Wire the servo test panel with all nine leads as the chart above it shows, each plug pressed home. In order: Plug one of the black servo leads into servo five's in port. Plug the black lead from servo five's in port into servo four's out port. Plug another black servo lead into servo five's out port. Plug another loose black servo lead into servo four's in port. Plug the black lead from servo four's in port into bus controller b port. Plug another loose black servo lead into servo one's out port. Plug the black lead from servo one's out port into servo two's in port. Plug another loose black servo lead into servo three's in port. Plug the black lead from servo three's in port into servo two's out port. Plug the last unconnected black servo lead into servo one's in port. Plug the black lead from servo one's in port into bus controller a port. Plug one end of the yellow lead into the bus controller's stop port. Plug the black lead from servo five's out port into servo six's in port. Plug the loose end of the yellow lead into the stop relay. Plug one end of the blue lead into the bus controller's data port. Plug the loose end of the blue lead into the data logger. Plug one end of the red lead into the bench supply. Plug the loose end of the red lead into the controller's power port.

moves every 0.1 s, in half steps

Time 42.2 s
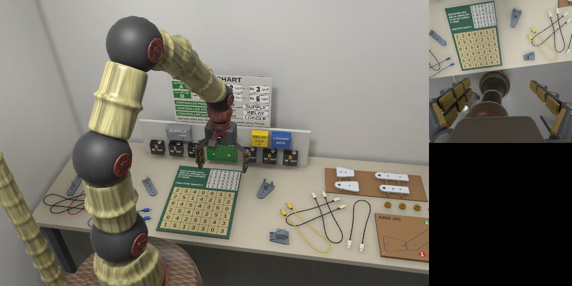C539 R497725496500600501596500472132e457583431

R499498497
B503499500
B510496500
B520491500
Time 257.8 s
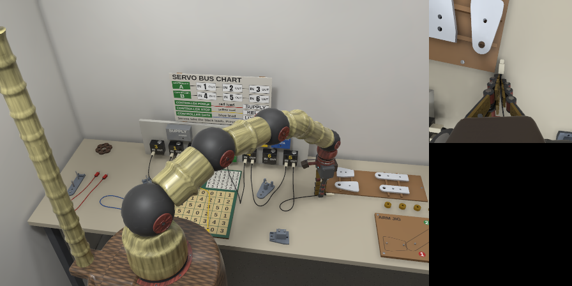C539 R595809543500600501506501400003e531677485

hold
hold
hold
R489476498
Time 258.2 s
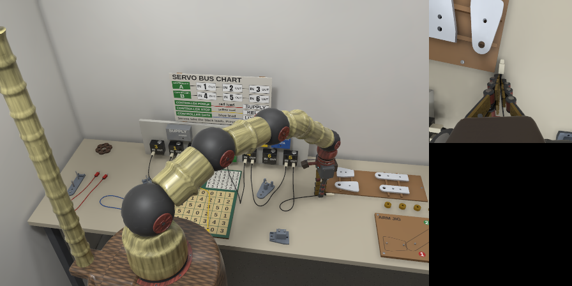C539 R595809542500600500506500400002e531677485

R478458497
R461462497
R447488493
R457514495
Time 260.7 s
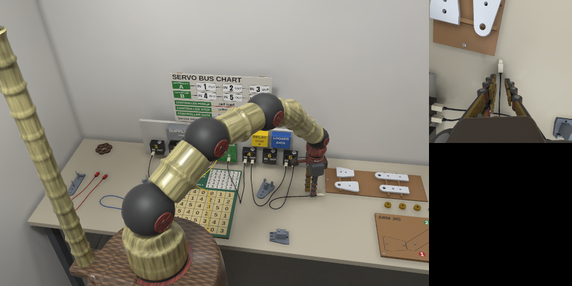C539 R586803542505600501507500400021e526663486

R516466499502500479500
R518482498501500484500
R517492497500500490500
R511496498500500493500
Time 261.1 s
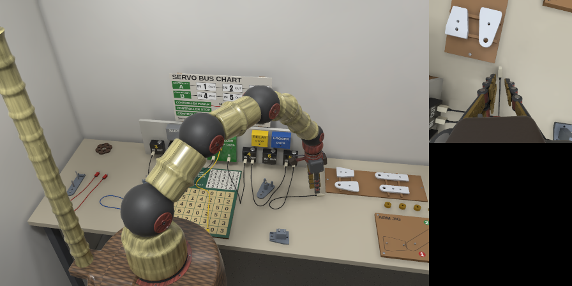C539 R589799542516599502507501400021e524658486

hold
hold
hold
hold
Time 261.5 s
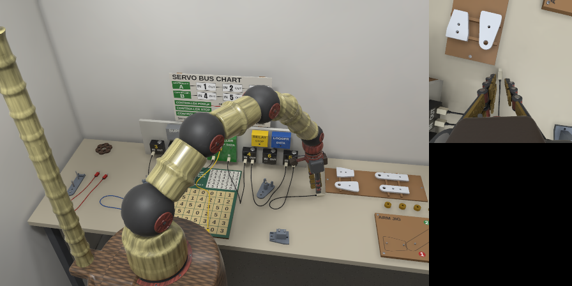C539 R591799542518598502507501400021e524658486

R497514501500504500500
R498532503500510500500
R497538501
R497530501500504500500
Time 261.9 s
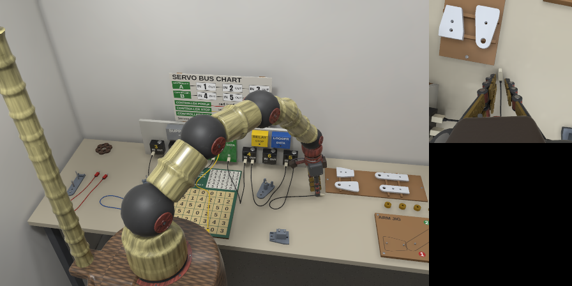C539 R591803542517598501503500400021e524663487

R497518498
R497510498
R498502499
hold
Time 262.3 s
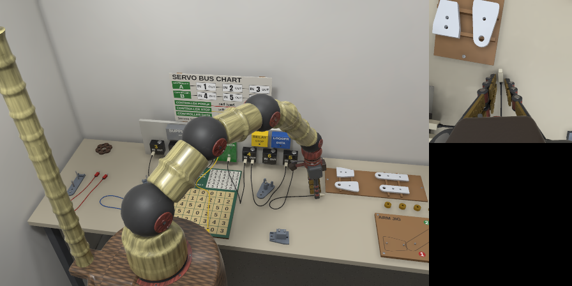C539 R591807542517598501502500400020e525666487

hold
R497500498500500500480
hold
hold
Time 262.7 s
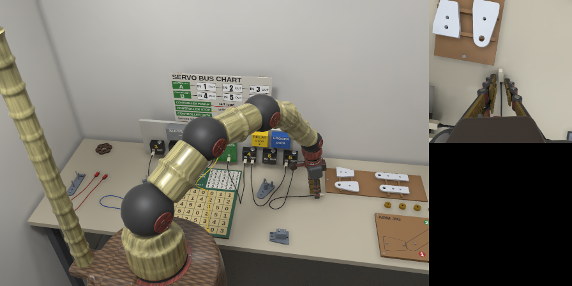C539 R591807542517599501502501400020e525666487

hold
R498500496
hold
hold
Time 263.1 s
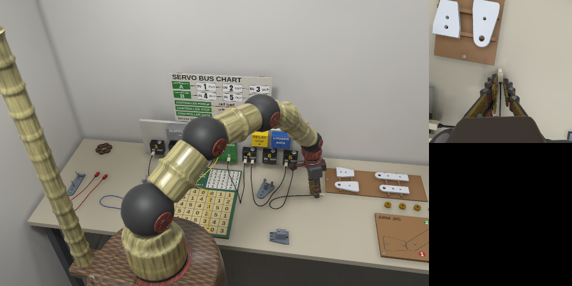C539 R591807543517598501502501400012e525666487

hold
R495486497
R494462498
R489438505500492500500
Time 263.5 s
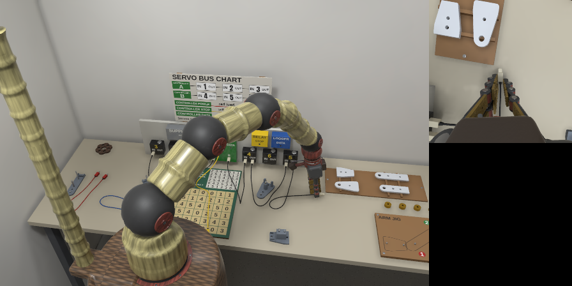C539 R590805542517598501502501400012e524663487

R479426510500480500500
R467434513500470500500
R458452522500464500500
R452472528499462502500
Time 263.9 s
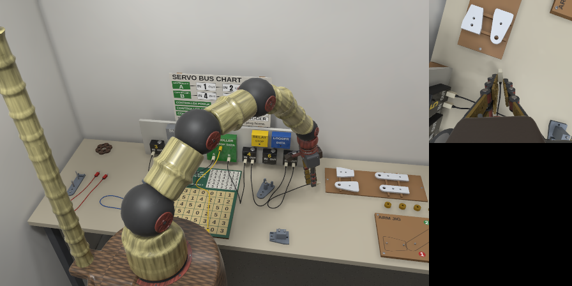C539 R585792546518598505521501402012e520651487

R449484528500462500500
R449490525500462500500
R449494525500462500500
R450496527500462500500
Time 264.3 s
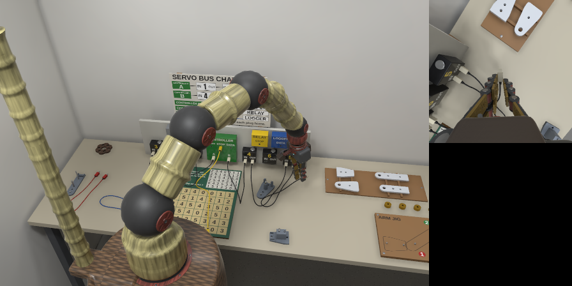C539 R574791552516598508547500412012e515647489

R453496526500462500500
R451496525502462501500
R451498525502462501500
R451496525500462500500
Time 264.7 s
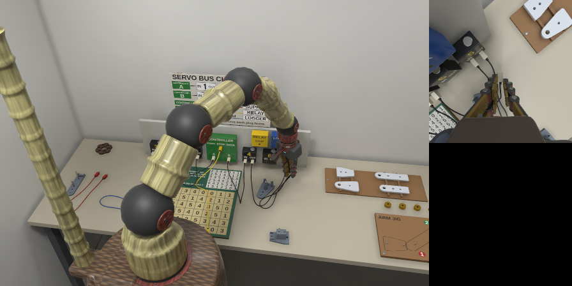C539 R565791557513598513569500428012e511646491

R450498524500462500500
R449498525500462500500
R450498527502464501500
R448496530502464501500
